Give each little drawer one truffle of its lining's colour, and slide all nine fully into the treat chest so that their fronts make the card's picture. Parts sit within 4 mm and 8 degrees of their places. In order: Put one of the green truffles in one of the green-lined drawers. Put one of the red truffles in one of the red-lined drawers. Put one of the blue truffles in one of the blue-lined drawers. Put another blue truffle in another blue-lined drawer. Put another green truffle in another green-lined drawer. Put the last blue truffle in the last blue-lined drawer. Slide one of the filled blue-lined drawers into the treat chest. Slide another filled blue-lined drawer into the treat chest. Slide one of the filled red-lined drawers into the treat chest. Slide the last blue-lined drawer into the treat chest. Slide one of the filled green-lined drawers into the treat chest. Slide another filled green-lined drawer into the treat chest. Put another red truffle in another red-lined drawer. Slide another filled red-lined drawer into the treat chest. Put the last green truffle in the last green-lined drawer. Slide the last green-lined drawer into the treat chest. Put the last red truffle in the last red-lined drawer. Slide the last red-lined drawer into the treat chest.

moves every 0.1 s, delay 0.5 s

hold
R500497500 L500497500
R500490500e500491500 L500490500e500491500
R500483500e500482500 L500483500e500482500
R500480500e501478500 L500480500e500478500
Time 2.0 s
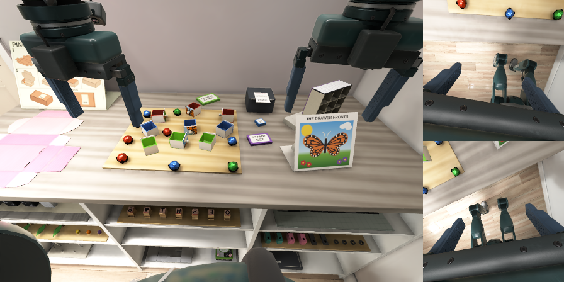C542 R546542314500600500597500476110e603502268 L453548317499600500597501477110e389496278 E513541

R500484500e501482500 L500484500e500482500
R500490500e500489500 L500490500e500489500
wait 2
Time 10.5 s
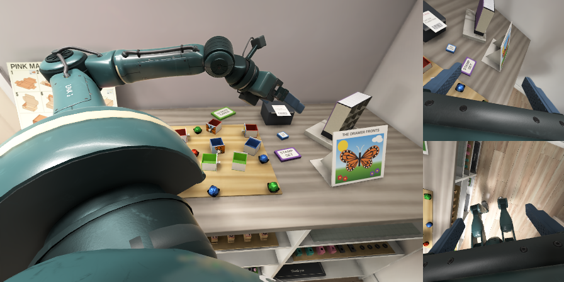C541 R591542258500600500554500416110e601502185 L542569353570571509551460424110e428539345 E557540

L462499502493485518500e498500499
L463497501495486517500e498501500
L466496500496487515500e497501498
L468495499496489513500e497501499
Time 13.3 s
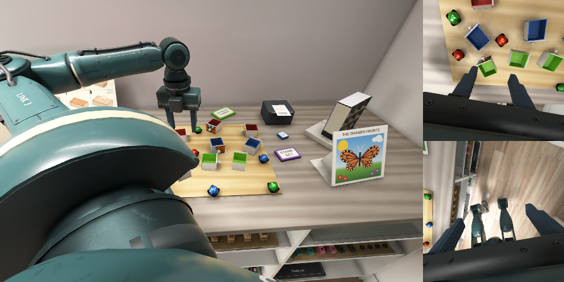C541 R591542258500600500554500416110e600502185 L474591366500600499599500487047e410535327 E557540

L470528524
L476522518
L483515512
L491507507
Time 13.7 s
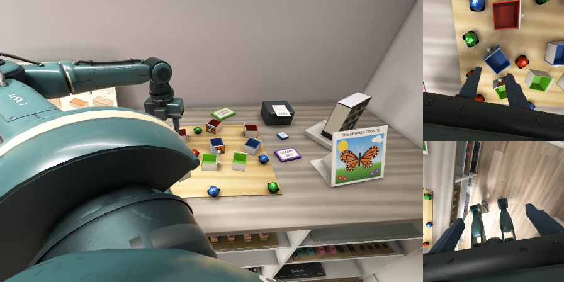C541 R591543258500600500554500416110e601502185 L457606379500600499599499488044e408535324 E557540

hold
hold
hold
L500500500
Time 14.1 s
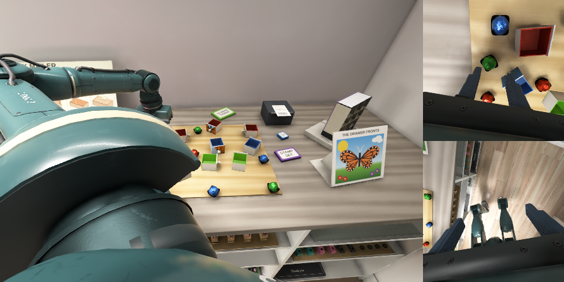C541 R591543258500600500554500416110e601502185 L449614385500600499599500488044e409536326 E557540

L500500500500499500497
L500501500500493500500
L500501500500487500500
L500501499500484500500e499503499
L500501499500483500500
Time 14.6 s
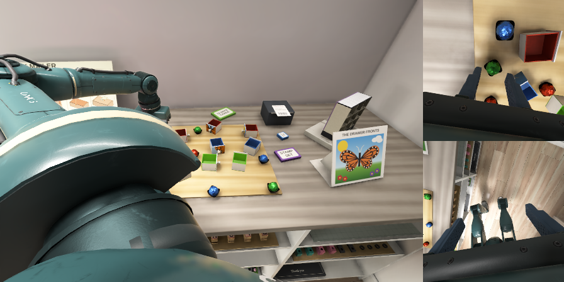C541 R591543258500600500554500416110e601502185 L448614386500600500599500488044e409536326 E557540

L500501500500483500500
L500502500500483500500
L500502500500483500500
L500502499500483500500
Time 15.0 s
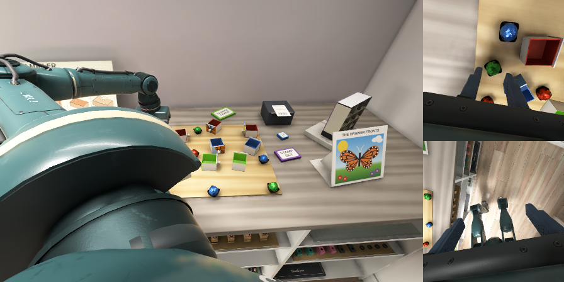C541 R591543258500600500554500416110e601502185 L448615386500600500600500503041e409536326 E557540

L500502499500482500500
L500504500500483500500
L500507500500484500500
L500511500500487500500
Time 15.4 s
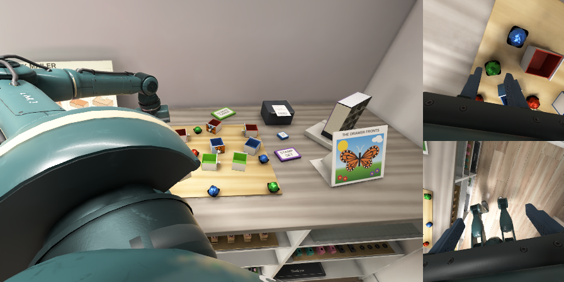C541 R591542258500600500554500416110e601502185 L448615386500600500595500530041e409536326 E557540

L499515500500492500500
L500517500
L500513500
hold
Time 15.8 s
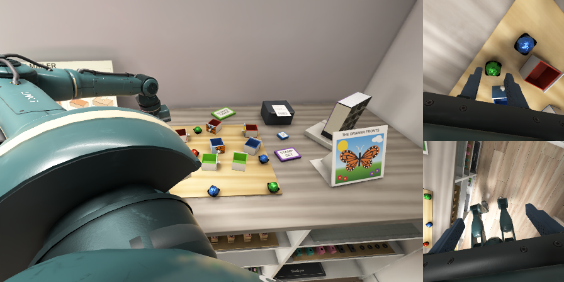C541 R591542258500600500554500416110e601502185 L448617385500600500587500550041e410535326 E557540

L500501500
hold
L500500500500500500497
hold
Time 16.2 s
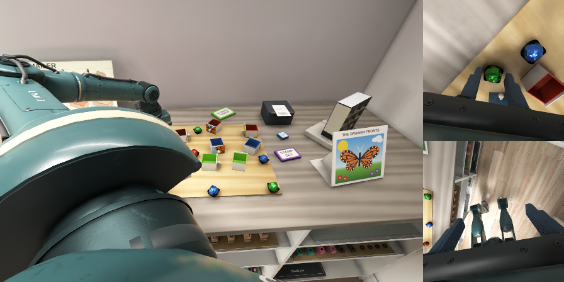C541 R591542258500600500554500416110e601502185 L448623385500600500583500556041e411536328 E557540

L500500500500500500497
hold
L500500500500500500497
hold
L500500500500500500497
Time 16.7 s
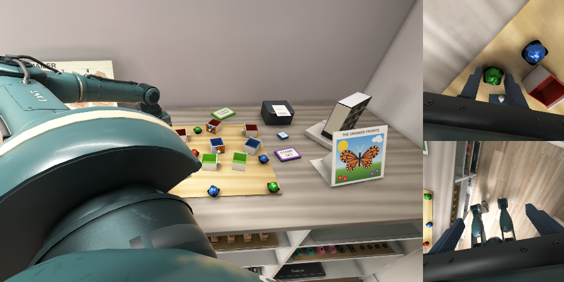C541 R591542258500600500554500416110e601502185 L448623385500600500583500556038e411536328 E557540

hold
L500500500500500500497
L500500500500500500497
L500500500500500500497
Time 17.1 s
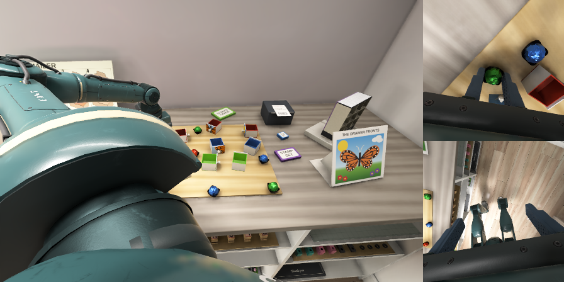C541 R591542258500600500554500416110e601502185 L448623385500600500583500556031e411536328 E557540

L500500500500500500497
hold
L500500500500500500497
hold
L500494500500501500500
L500484500500503500500e496501495
L503474495500505500500e492499489
L509467488500506500500e491496487
L517472478500505500500e492496488
L525486468
L531497460
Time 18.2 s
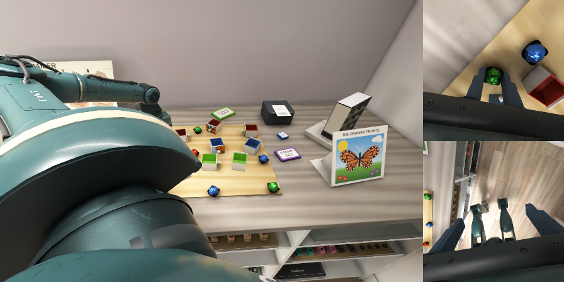C541 R591542258500600500554500416110e601502185 L448622385500600500583500555029e410536327 E557540

L533501458
L532501459
L530502461e501501502
L526501466e503503504
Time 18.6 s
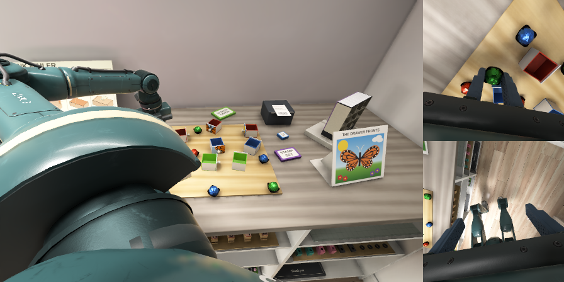C541 R591542258500600500554500416110e601502185 L454610377500600500587499549029e407535322 E557540

L520501474e502503504
L512500484
L506500493
hold
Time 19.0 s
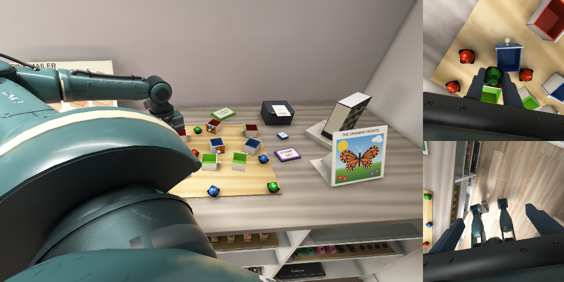C541 R591542258500600500554500416110e601502185 L466610362500600500587500549029e407533322 E557540

hold
hold
L501506500
L502512500
